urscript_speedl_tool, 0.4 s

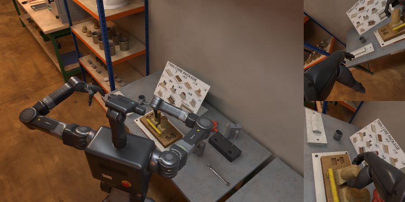R 32 1179 1120, 2 100 0, 17 0 98, 52, tips 15 12 125, 24 79 126, 7 79 126, -10 42 57, -22 41 52. L -372 1087 1159, 0 100 0, -62 0 -79, 96, tips 15 12 123, 24 -105 124, 6 -106 125, -10 -40 66, -21 -39 60. Base. Camera 2185, 0 69 72, 100 0 0

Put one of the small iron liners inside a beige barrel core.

speedl(in_tool([-0.001, 0.000, -0.020, 0.00, 0.00, 0.00]), a=5) # right
rq_move(104) # right
set_thumb([0.000, 0.000, 0.000]) # right
set_index([0.000, 0.000, 0.000]) # right
set_middle([0.000, 0.000, 0.000]) # right
set_ring([0.000, -0.003, 0.012]) # right
set_little([-0.001, -0.002, 0.008]) # right
speedl(in_tool([0.005, -0.010, -0.009, 0.00, 0.00, 0.00]), a=5) # left
rq_move(11) # left
set_thumb([0.000, -0.017, 0.002]) # left
set_index([0.001, 0.028, 0.003]) # left
set_middle([0.001, 0.020, 0.000]) # left
set_ring([0.000, 0.000, 0.000]) # left
set_little([0.000, 0.000, 0.000]) # left
set_base([0.000, 0.000, 0.000])
